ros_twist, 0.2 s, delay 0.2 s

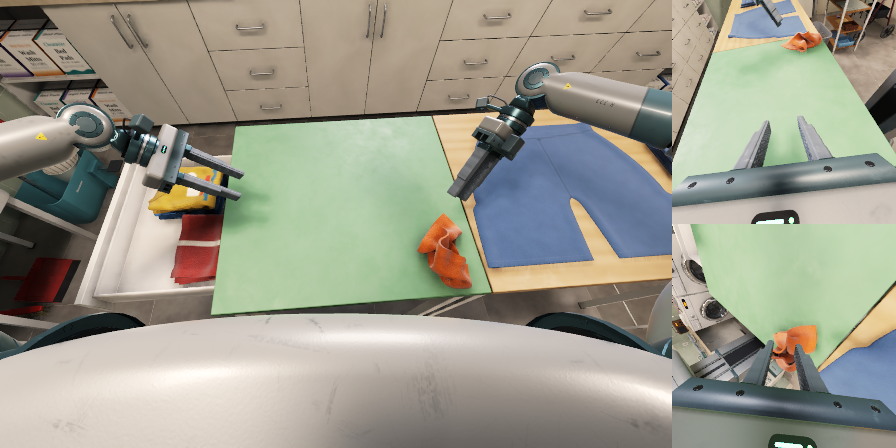R 471 -302 933, -54 45 -71, 15 -78 -61, 39. L 473 234 967, 3 -73 -68, -100 -4 0, 50. Base. Head 0 63. Camera 118 0 1467, 45 0 -89, 0 -100 0

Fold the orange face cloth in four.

right_twist: {linear: {x: -0.023, y: 0.002, z: -0.041}, angular: {x: 0.06, y: 0.05, z: 0.04}}
right_gripper: {position: 0.039}
left_twist: {linear: {x: -0.010, y: -0.075, z: 0.008}, angular: {x: -0.25, y: -0.03, z: -0.01}}
left_gripper: {position: 0.050}
cmd_vel: {linear: {x: 0.000, y: 0.000}, angular: {z: 0.00}}
head: {pan: 0.00, tilt: 0.00}
